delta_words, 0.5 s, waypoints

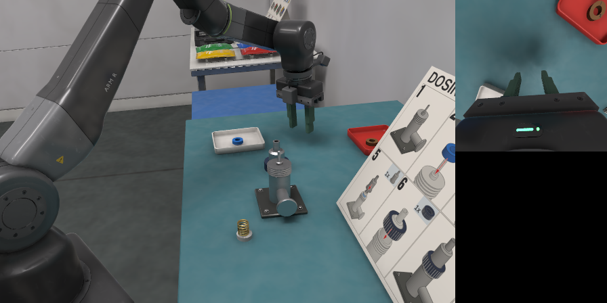R 159 407 927, 8 100 6, 65 0 -76, 43. Camera 461, -3 45 89, 100 7 0

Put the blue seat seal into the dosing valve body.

R left 164 down 12 away 30 tipnear 4 ccw 7 tipleft 4
